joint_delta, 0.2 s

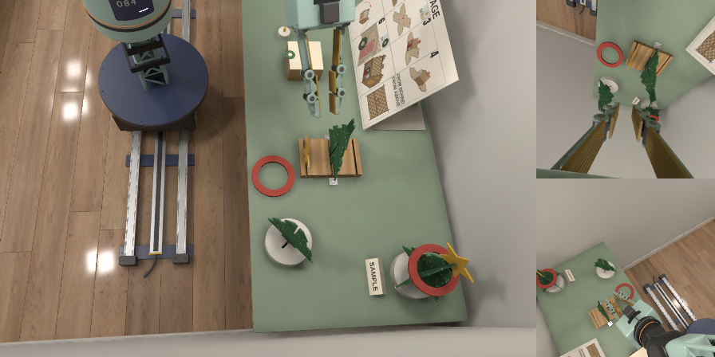R joints -33 29 124 72 -30 -39, 780 302 284, 71 -11 -70, 13 99 -2, 32. Torso joints 166. Base. Camera 1125 -42 1042, -28 20 -94, 38 92 8

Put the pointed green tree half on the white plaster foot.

R442529455643451448500 B500500500
